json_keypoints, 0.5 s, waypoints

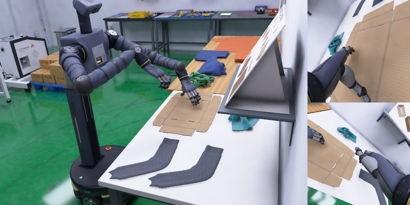R 584 -183 1023, 0 0 -100, 100 0 0, 0, tips 64 95 80, 23 80 105, 5 84 111, -14 78 106, -32 69 91. L 656 100 824, 4 4 -100, -71 71 0, 96, tips 15 36 106, 21 -130 107, 4 -130 109, -13 -131 105, -31 -124 85. Base. Camera 1114 -1431 1575, -37 82 -42, 92 38 -8
{"right": {"points": [583.9, -182.6, 1143.5, 573.8, -182.6, 1023.5, 593.8, -182.6, 1023.5], "thumb": [63.9, 95.3, 79.6], "index": [23.2, 80.1, 105.1], "middle": [4.5, 84.0, 111.0], "ring": [-13.6, 78.1, 105.6], "little": [-32.0, 68.5, 90.8]}, "left": {"points": [651.4, 95.0, 943.5, 615.1, 140.6, 823.6, 697.2, 58.7, 823.7], "thumb": [14.7, 36.1, 106.3], "index": [21.0, -129.8, 106.8], "middle": [3.6, -130.4, 108.6], "ring": [-12.5, -130.5, 104.6], "little": [-30.6, -123.7, 85.1]}, "base": [0.0, 0.0, 0.000]}

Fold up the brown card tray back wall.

{"right": {"thumb": [63.9, 95.2, 79.7], "index": [23.2, 80.0, 105.0], "middle": [4.5, 83.8, 111.0], "ring": [-13.6, 77.9, 105.5], "little": [-32.0, 68.4, 90.7]}, "left": {"points": [642.7, 80.0, 921.5, 620.0, 138.2, 803.8, 702.2, 56.3, 804.6], "thumb": [14.8, 36.3, 106.1], "index": [21.0, -129.8, 106.7], "middle": [3.7, -130.6, 108.5], "ring": [-12.5, -130.7, 104.5], "little": [-31.0, -124.9, 83.4]}}
